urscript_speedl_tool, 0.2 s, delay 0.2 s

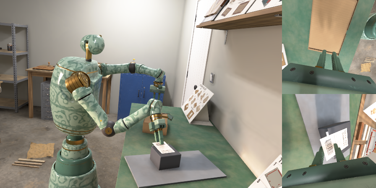R 155 542 1110, 20 82 -54, 32 -57 -75, 32. L 158 457 1624, 0 100 -1, -99 0 11, 19. Base. Camera 632, 2 24 97, 100 -10 0

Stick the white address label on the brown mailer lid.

speedl(in_tool([-0.002, 0.021, -0.019, -0.04, -0.03, -0.01]), a=5) # right
rq_move(225) # right
speedl(in_tool([0.000, 0.000, 0.000, 0.00, 0.00, 0.00]), a=5) # left
rq_move(210) # left
set_base([0.000, 0.000, 0.00])
